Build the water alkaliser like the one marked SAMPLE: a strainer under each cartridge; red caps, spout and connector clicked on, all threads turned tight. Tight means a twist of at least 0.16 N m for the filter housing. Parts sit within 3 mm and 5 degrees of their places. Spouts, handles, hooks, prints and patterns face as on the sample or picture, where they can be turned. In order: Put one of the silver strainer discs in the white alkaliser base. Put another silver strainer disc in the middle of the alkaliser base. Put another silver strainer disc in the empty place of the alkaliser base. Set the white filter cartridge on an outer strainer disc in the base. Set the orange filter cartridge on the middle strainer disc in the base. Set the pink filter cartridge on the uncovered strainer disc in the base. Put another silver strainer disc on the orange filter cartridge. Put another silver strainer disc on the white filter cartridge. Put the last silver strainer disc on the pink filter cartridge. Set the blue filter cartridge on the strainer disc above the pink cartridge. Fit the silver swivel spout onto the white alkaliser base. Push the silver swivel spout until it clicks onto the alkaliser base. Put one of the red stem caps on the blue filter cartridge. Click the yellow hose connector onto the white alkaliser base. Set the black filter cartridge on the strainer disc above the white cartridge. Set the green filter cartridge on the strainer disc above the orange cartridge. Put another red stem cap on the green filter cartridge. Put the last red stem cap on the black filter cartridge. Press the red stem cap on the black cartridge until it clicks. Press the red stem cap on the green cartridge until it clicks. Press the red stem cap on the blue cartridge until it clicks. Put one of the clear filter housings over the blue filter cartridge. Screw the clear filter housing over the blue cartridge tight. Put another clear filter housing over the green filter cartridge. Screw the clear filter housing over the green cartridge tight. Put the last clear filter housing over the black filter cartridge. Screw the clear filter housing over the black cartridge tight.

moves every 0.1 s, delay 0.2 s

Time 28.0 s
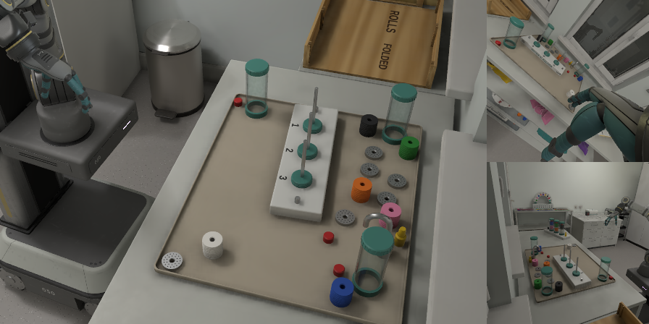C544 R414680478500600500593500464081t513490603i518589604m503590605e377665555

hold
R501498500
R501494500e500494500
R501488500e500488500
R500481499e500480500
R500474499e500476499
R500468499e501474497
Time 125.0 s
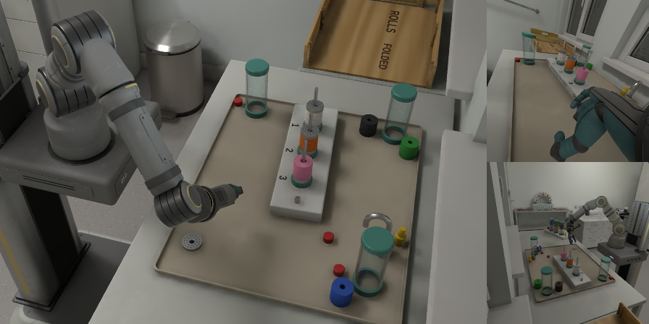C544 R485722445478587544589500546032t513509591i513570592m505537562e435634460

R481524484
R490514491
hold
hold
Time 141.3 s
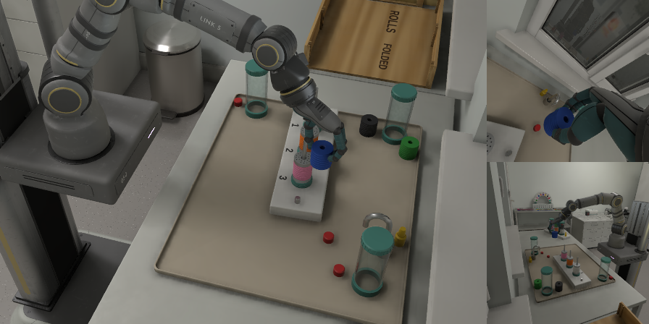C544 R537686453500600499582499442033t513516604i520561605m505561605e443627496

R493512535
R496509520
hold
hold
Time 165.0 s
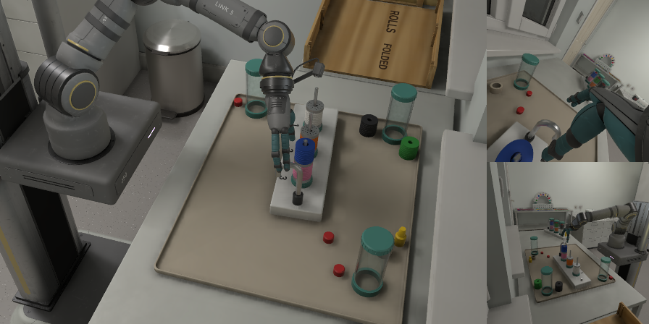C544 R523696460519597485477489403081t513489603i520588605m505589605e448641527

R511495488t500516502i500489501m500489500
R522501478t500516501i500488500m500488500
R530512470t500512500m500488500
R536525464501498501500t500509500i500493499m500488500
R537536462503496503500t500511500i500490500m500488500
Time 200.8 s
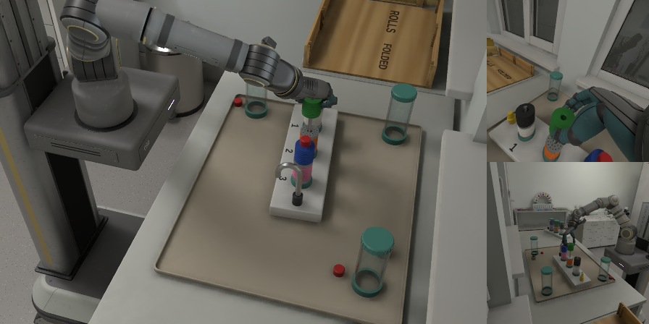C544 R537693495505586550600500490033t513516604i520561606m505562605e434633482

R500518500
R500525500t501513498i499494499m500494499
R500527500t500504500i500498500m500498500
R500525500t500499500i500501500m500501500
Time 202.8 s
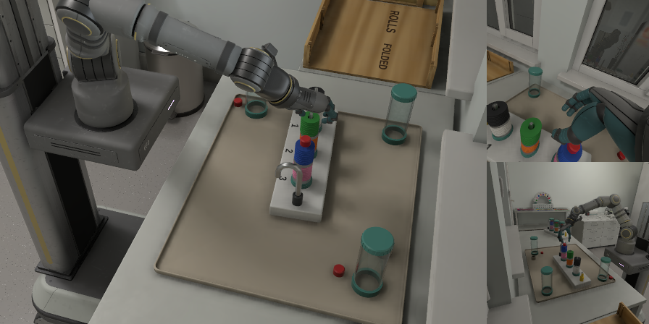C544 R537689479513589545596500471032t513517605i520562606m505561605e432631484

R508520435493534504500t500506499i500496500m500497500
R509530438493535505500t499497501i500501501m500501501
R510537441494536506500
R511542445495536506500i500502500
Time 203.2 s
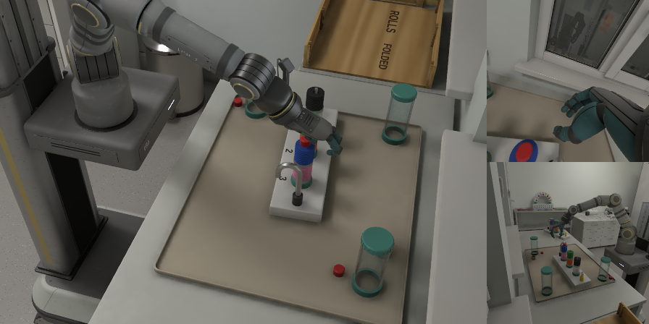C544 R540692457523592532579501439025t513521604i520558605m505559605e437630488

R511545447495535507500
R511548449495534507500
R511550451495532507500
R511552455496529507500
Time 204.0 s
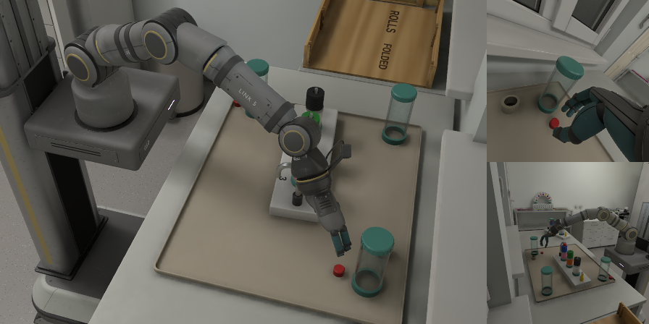C544 R547723422522597505516501401029t512518605i520560605m505560606e469656490

hold
hold
R500501500
hold
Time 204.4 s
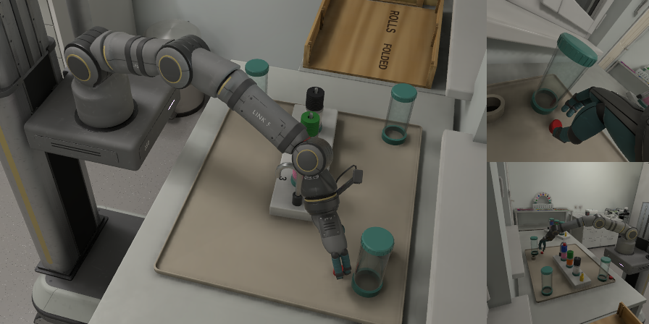C544 R548729418521598502508500400029t512518605i520560605m505560606e472664489

hold
R500505501
R501511501t500504500i500497500m500497500
R501516501t500506500i500495500m500495500
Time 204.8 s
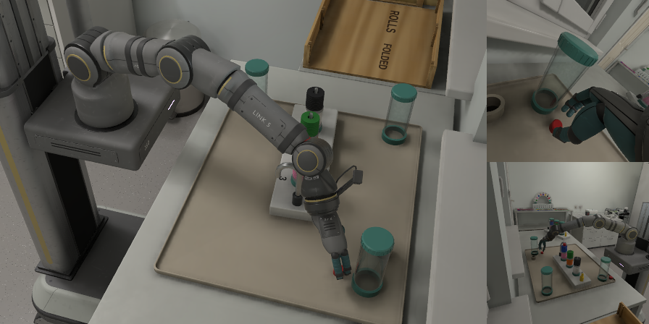C544 R548729418521598502508500400029t512518605i520560605m505560606e472664489

R501516501i500495500m500494500
R500511500t500505500i500495500m500494500
Rt500505500i500495500m500494500
Rt500500499i500495500m500499500
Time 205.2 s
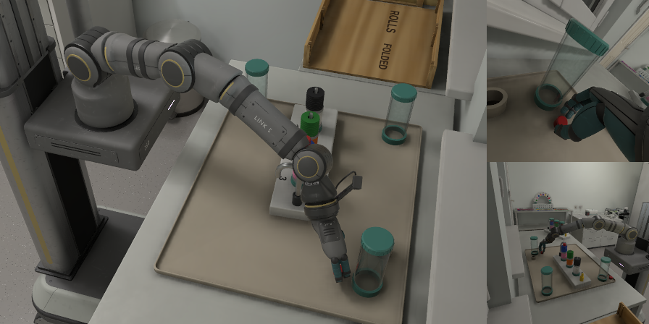C544 R548734419521598502508500400019t512523605i520555605m505556606e473666489

Rt500504499i500498500m500498499
Rt501512496i499496498m500494497
Rt502520494i498493497m500491496
R500495500t502522493i498491497m500490496
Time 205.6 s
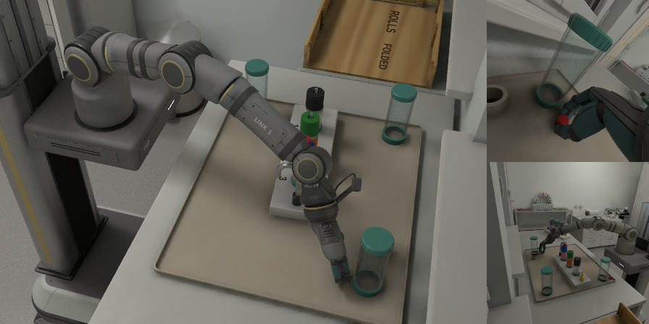C544 R548735419521598502508500400017t512523605i520552606m505554606e473667489

R500486501t502520493
R499473505i499491497
R498460512e492469507
R497451523
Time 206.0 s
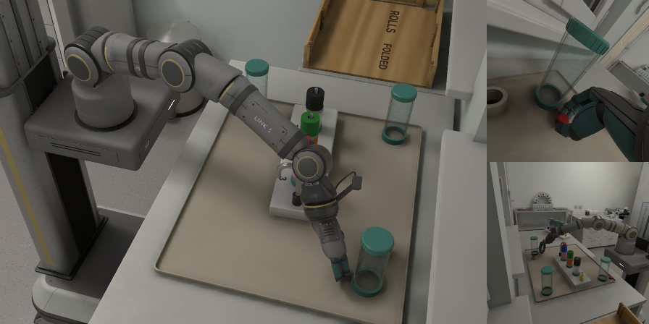C544 R548733419521598502508500400014t513526604i520553605m506553605e473666489

R496448534
R494450544
R494454551
R493458555500498501500
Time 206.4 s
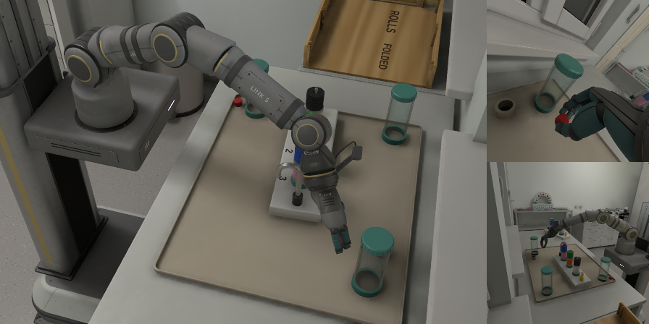C544 R547718427521598502508500400014t513526604i521552605m506553605e470654493

R492462558500494501500
R492466560501489501500
R491469561501484500500
R492473563501480500500
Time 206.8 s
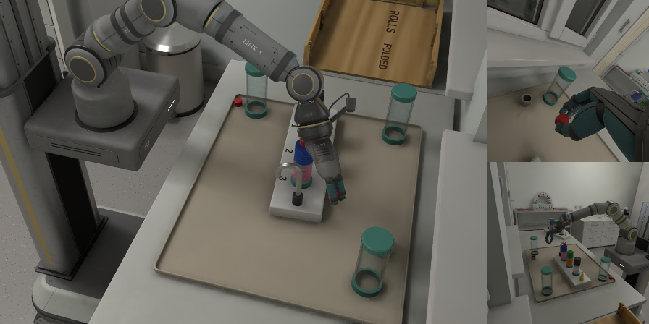C544 R544703447521598502513500401014t513526604i521552605m506553605e461636507

R492475564500477500500
R492479565500476501500
R492482565500476501500
R492488565501477501500
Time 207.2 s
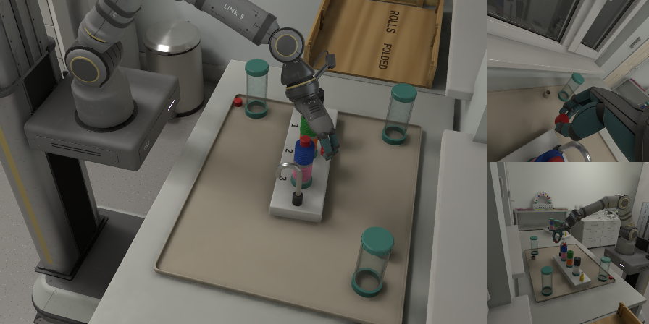C544 R541694468520598507536500407014t513526604i521552605m506553605e449626514

R492494562501479500500
R493503553501482500500
R495511538500487500500
R497514523500492500500
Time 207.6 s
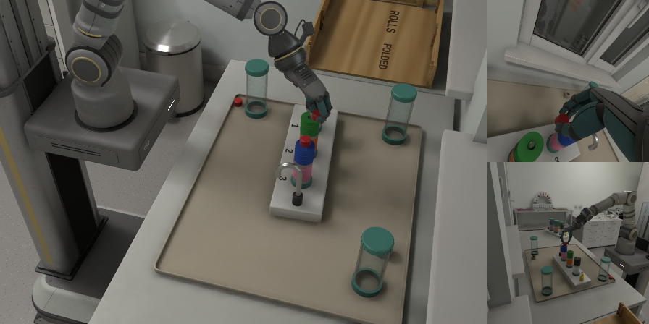C544 R538691487517598512556500417014t513526604i521552605m506553605e441622517

R499510510
hold
hold
hold
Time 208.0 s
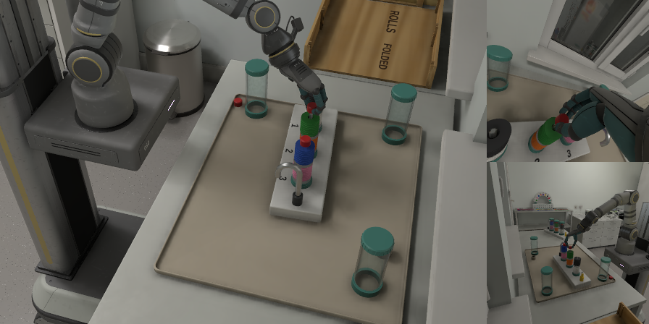C544 R537695495516598513564499423014t513526604i521552605m506553605e439621519

R500500499
hold
hold
hold
R500501499
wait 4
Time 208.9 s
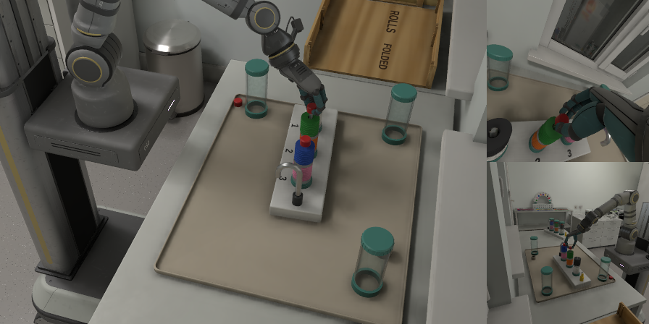C544 R537695495516598513564500423014t513526604i521552605m506553605e439621519

R500501500
R500502501501500501500
R500505501
R501506501
R500507500
R500507500
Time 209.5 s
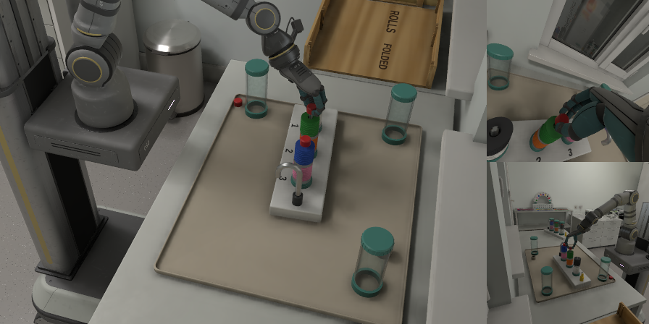C544 R537696495516598514564501423014t513526604i521552605m506553605e439621519

R500506499
hold
R500502499
hold
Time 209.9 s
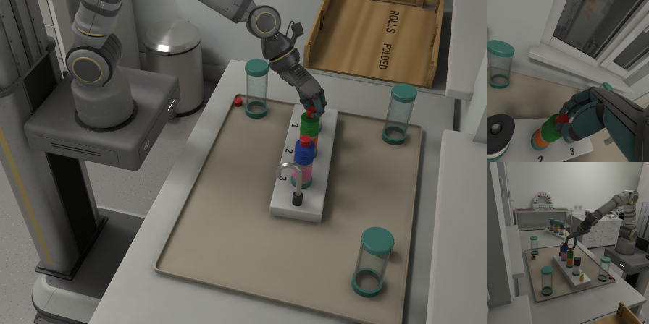C544 R537698495516598514564501423014t513526604i521552605m506553605e440621519

hold
hold
Rt502514496i498493498m499492497
Rt500505499i499498499m500497499
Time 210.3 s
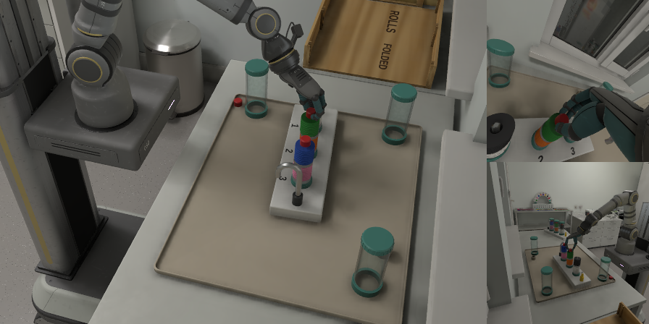C544 R537699495516598514564501423014t513526604i521552605m506553605e440622519

Rt500499500i500501500m500501500
Rt500499500i500501500
Rt500499500i500502500m500502500
Rt500498500i500502500m500503500
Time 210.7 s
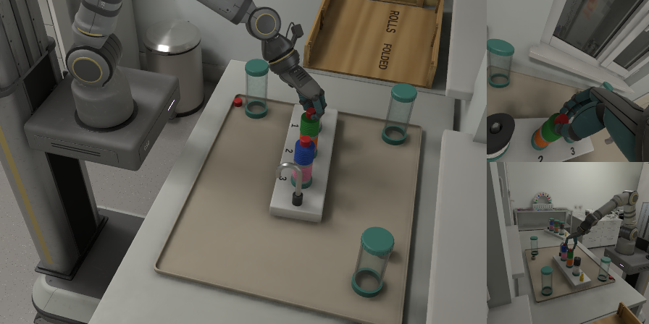C544 R537699495516598514564501423017t513524605i521554605m506554606e440622519

Rt500495500i500506500m500506500
Rt500494500
Rt500496500m500503500
hold
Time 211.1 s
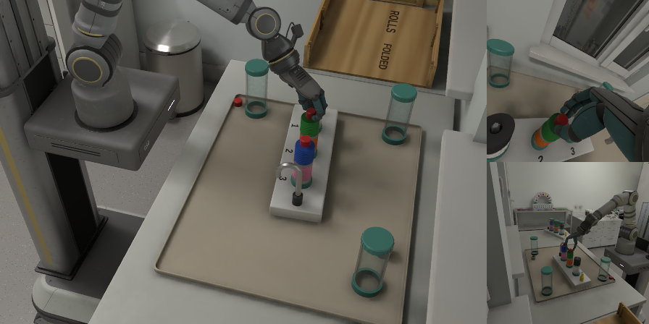C544 R537699495516598514564501423024t513521605i521557605m506558606e440622519

hold
Ri499500500
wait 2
R497491502499503501500
R493483506499507502500
R484474517498514503500
R476471527497521505500
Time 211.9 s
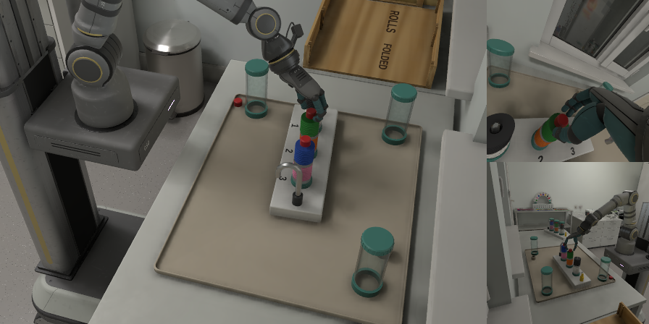C544 R537698495515598513563501422029t513518605i520560605m506560606e439621519

R470473537496527506500
R468477542496530508500
R467482545497531508500
R467486547498531509500
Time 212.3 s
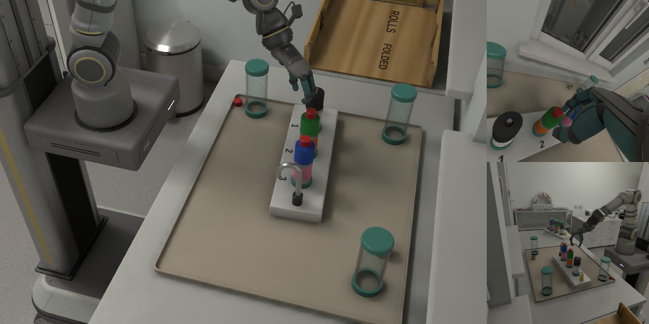C544 R530690502513599508547501412029t513518605i520560605m506560606e435620522

R465491550498531509500
R464495553499530509500
R462501556500523507500
R461506557500516505500
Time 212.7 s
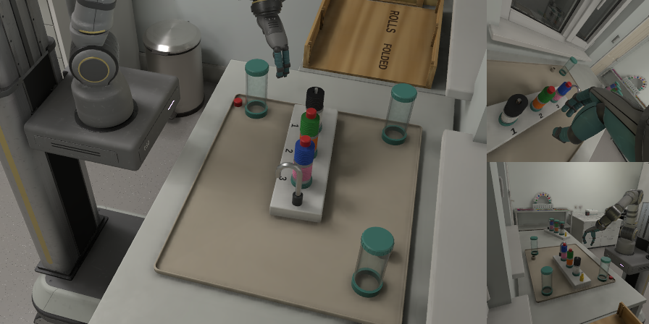C544 R519685517506600502513501401029t513518605i520560605m506560606e435620525

R461515556
R463524553
R469539544
R477551532
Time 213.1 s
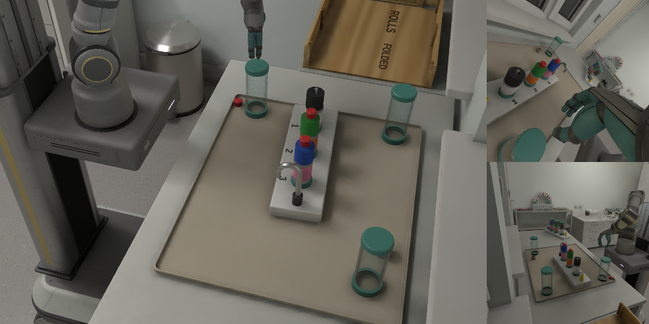C544 R506686535501600500492500400029t513518605i520560605m506560606e436621528

R486562519
R494566509
R498567502
R500564499
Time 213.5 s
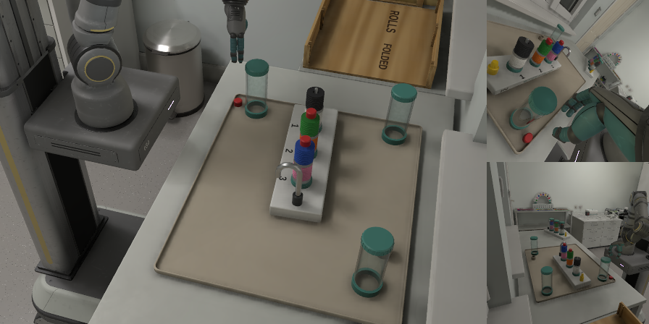C544 R497701548500600499491499400029t513518605i520560605m506560606e439622532

R500555499
R500543499501500500500
R499526499
hold
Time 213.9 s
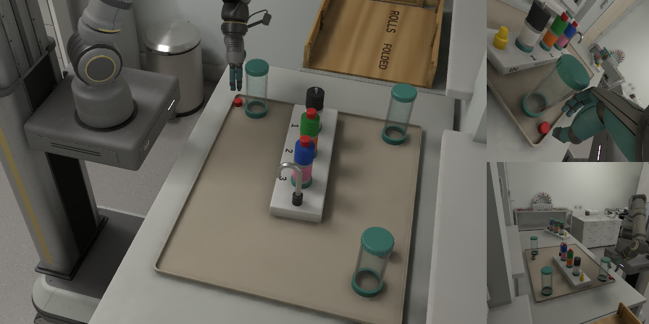C544 R496723548500600500491500400029t513518605i520560605m506560606e448627537

hold
hold
hold
hold
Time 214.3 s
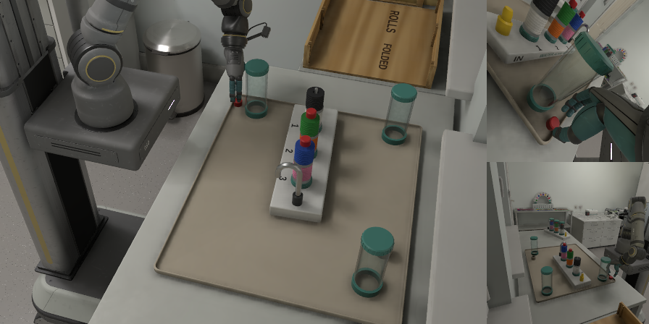C544 R496729548500600500491500400029t513518605i520560605m506560606e451629538

R502505499
R504511500t500504500i500497500m500496500
R504516500t500506500i500495500m500494500e513508502
R503517500i500495500
R501512499t500505500i500495500m500494500
Rt500504500i500495500m500494500
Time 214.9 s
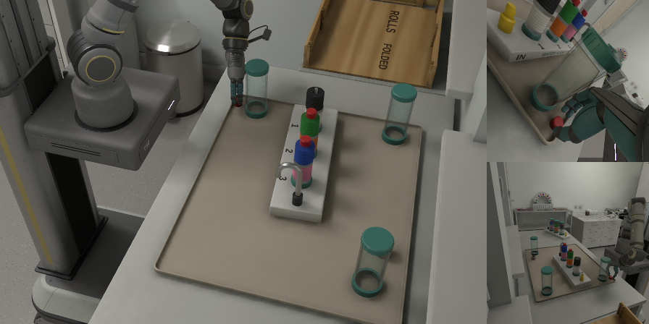C544 R497733549500600500491500400022t513522605i520557605m506556606e454631539

Rt500499500i500495500m500499500
hold
Rt500509498i500497499m499495498
Rt501518495i499495498m499492497
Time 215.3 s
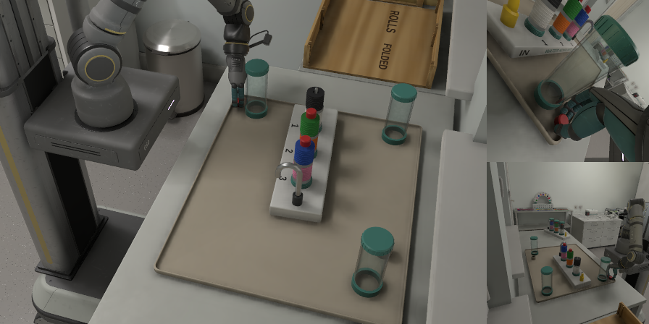C544 R497735549500600500491500400018t513523605i520552606m506553606e455632540

R499495498500499500500
R498486497500498500500i499494498m500492497
R494472492500493500500
R489458485500487500500
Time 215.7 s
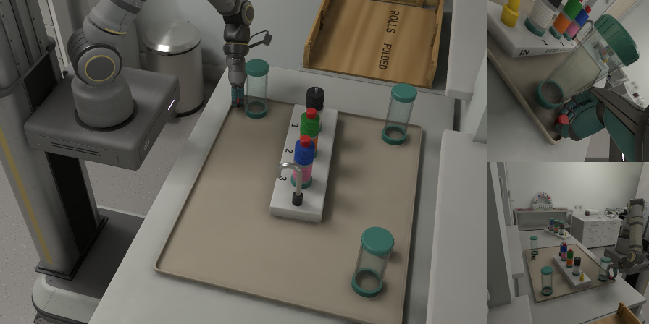C544 R497735549500600500491500400015t513525605i520552605m505553606e454631539

R484447476500480500500
R482440470500474500500t501516495i498493498m500491496
R484438466500470500500t502518494i498492497m499490496
R488438464500468500500t502520493i498491497m499489495
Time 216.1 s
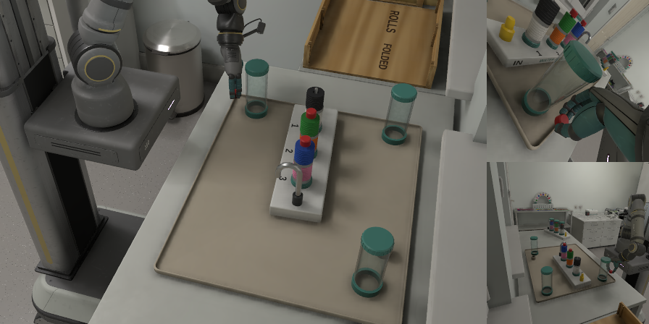C544 R494721544500600501507501400015t513525605i520552605m505553606e439622531

R496439463500467500500t502521492i499490496
R506440462499466500500m500489495
R520444464499467500500
R535451466499468500500
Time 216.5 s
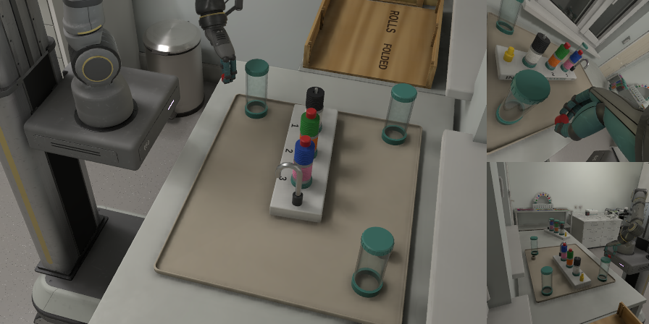C544 R490703534500600501537501407014t513525604i520552605m505552606e418618523

R549461471500470500500
R561473477500472500500
R564485483499478500500
R561494489499486499500
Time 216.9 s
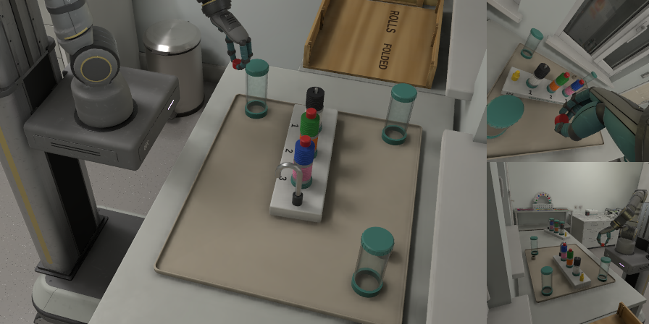C544 R499686523500600501568501427014t513526604i521551605m505552606e407619518

R553499493499493499500
R545502495
R543505497
R546510496
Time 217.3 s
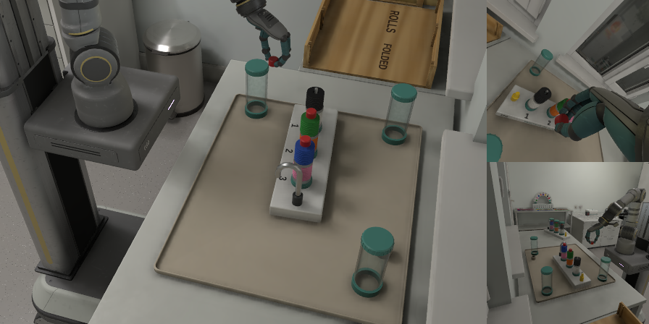C544 R519682519499600500581501442014t513526604i521551605m505552606e421618521

R546518496t500514495i498494498m500491496
R541526496t501516495i498493498m500490496
R530529497t501519494i498492498
R518528498t501521493i498491497m499489495
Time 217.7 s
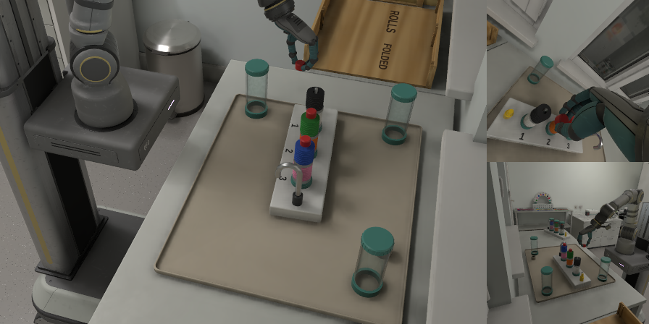C544 R536686518499600500582501442014t513525604i520551605m505552606e439621525

R508521498
R503512499t501515495i499493497m499491496
Ri499493498
hold
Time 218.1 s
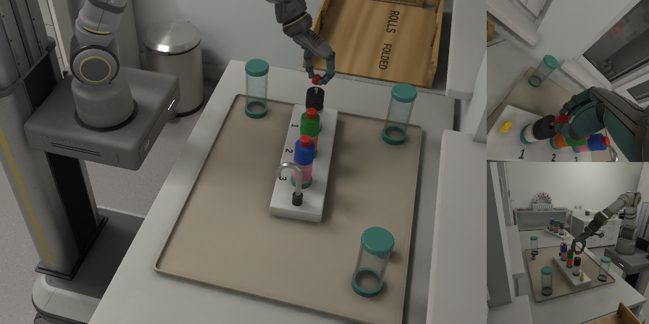C544 R542695517500600500582500442014t513525605i520551605m505552606e445623526

hold
hold
R500501500
R499503501
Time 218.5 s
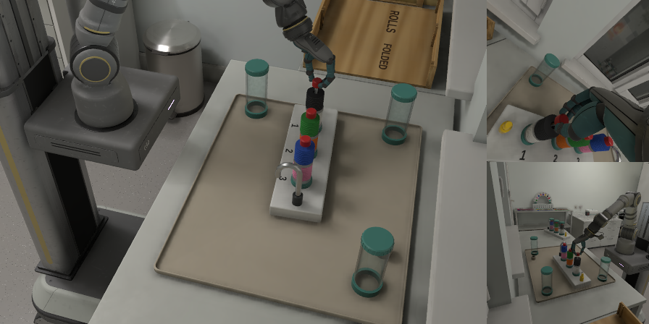C544 R542695517500600500582500442014t513525604i520552605m505552606e445623526

R499505501
R499507500
R500507500
R500507499
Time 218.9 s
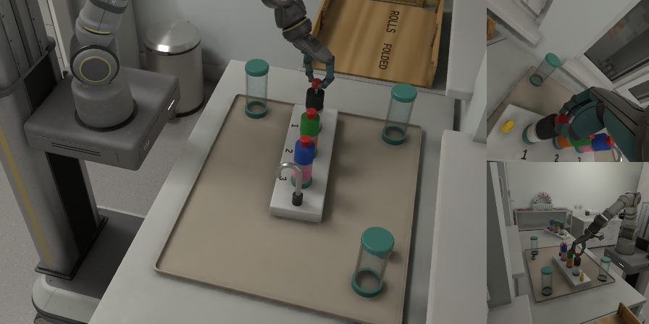C544 R542697518500600500582500442014t513525604i520552605m505552606e445623526

R500505500
R500503499
R500502500
hold
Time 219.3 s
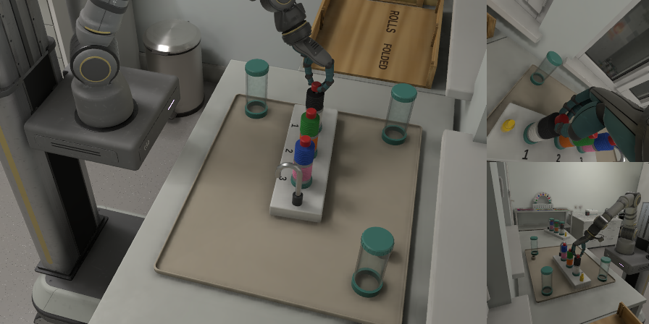C544 R542698518500600500582500442014t513525604i520552605m505552606e445623526

hold
Rt500514496m500492497
Rt500507498i499497499m500496498
Rt500499500i500501500m500499500
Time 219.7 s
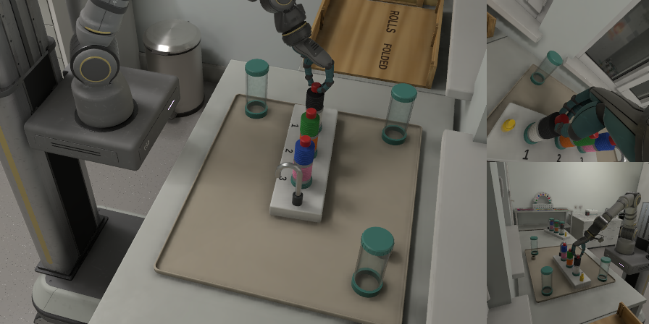C544 R542699518500600500582500442014t513525604i520552605m505552606e446624526

Rm500501500
Rt500498500i500502500m500502500
Rt500498500i500502500m500502500
R500500499t500497500i500503500m500503500
